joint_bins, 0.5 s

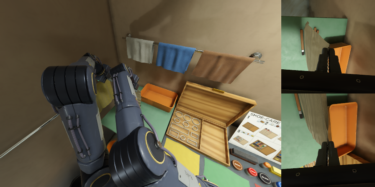R joints -84 66 -65 63 16 69 -40, 477 169 320, 51 -13 -85, 82 -22 52, 2. L joints -37 25 -76 86 -143 -58 28, 535 370 318, 50 -14 -85, 82 -22 52, 3. Torso joints 580. Base. Head 15 45. Camera 51 23 736, 68 18 -71, 26 -97 0

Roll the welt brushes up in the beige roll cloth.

128 128 128 127 128 129 128 8 127 127 127 128 127 127 129 8 128 128 128 128 128 128
